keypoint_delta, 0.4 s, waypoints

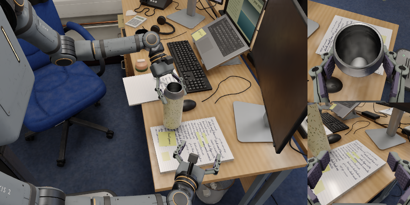R 147 706 432, 42 21 88, 90 1 -43, 106. L 68 678 648, 38 65 -66, -87 0 -50, 75. Camera 872, -1 74 67, 100 1 0

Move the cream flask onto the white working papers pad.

R500499500500501500500501500 L578500431509500507492499497
